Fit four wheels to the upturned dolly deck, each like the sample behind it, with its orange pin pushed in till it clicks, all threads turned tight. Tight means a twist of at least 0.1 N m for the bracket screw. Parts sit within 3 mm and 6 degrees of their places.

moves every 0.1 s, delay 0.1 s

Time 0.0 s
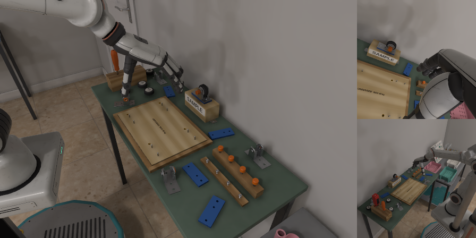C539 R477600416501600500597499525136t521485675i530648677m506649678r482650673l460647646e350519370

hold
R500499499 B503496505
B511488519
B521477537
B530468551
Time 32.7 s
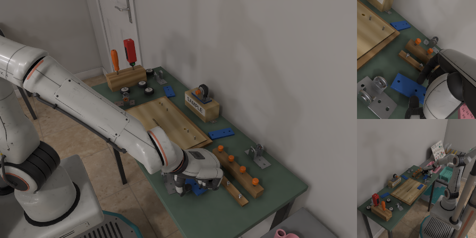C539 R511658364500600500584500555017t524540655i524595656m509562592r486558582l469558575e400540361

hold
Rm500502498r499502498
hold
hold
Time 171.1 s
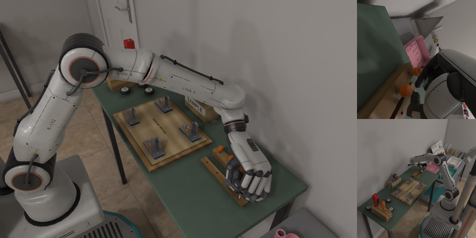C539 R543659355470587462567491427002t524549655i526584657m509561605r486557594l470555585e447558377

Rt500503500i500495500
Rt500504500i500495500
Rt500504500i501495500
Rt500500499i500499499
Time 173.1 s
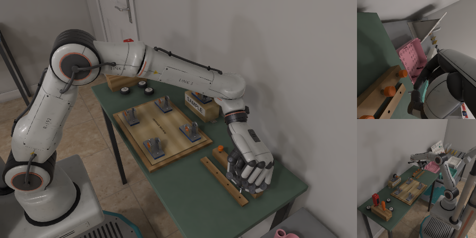C539 R542649355470587462569492428000t525553655i527577657m509564590r485560580l469559573e442555376

R468478529503491501500
R462487536503489502500
R461493538504489502500
R462497539505488502500
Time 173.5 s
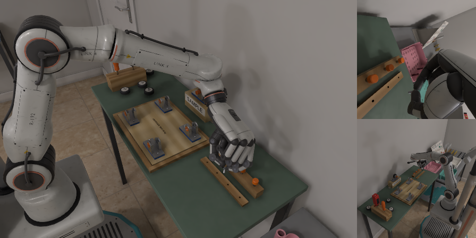C539 R529640367474588461579495438000t525553655i527577657m509564589r486561580l469559572e426546375

R462499540505487502500
R463500541505487503500
R465501542505486503500
R468501543506486503500
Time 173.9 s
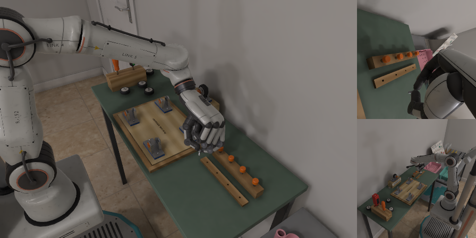C539 R512639384480590461589501455000t525553655i527577657m509564589r486561580l469559572e410541372

R469500545506486503500
R471499547506485503500
R474499547506485504500
R477499548506485504500
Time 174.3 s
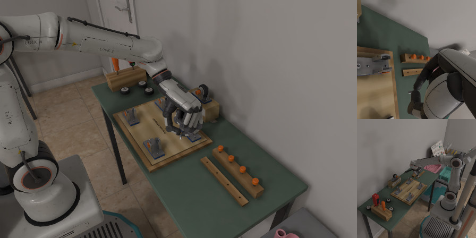C539 R498639404486592463597506477000t525553655i527577657m509564589r486561580l469559572e401540368

R479498550507485503500
R481497550507486503500
R483496551506486503500
R486496552506485503500
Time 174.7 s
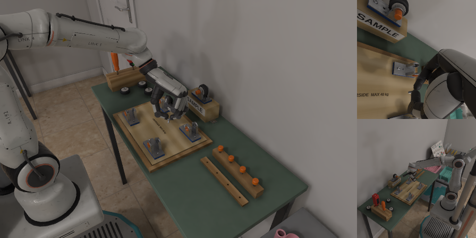C539 R488639425490594467599511500000t525553655i527577657m509564589r486561580l469559572e398540367

R488494553506486503500
R489494553506487503500
R490496554506487503500
R492498553506488502500
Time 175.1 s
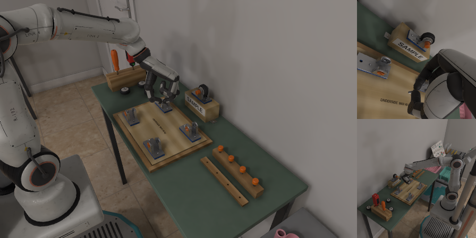C539 R482637448493595471597514522000t525553655i527577657m509564589r486561580l469559572e401540372

R494501552506489502500
R495508548505490502500
R497518540505491501500
R498523527504493501500
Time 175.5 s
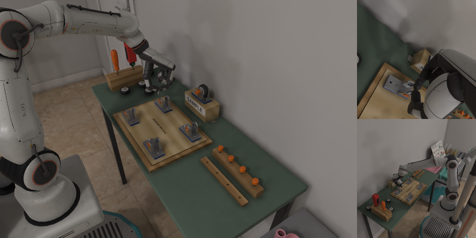C539 R478638471495597475591515539000t525553655i527577657m509564589r486561580l469559572e405542382

R500522512503496501500
R501516504
R501508500
hold
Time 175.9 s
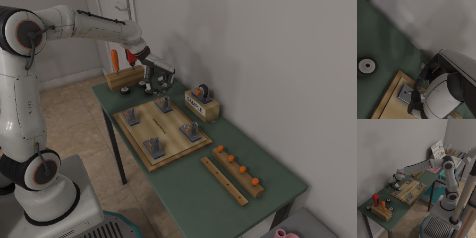C539 R477647479495597477587515546000t525553655i527577657m509564589r486561580l469559572e408544388

hold
hold
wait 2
R500499498
hold
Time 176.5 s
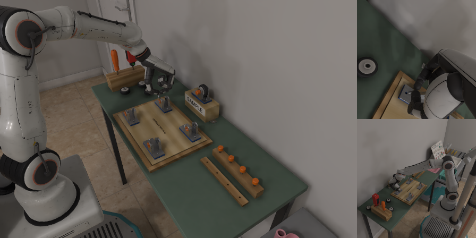C539 R477647479495597478588515546000t525553655i527577657m509564589r486561580l469559572e408544388

hold
hold
R499503499
R499507499
R499507499
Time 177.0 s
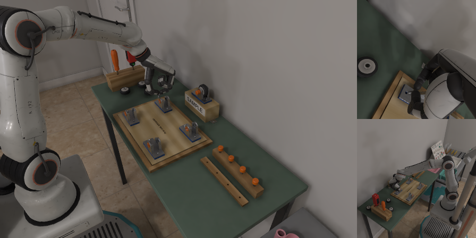C539 R477648479495597478588515546000t525553655i527577657m509564589r486561580l469559572e408544388

R500504498
R501503498
R502503498
R502504498
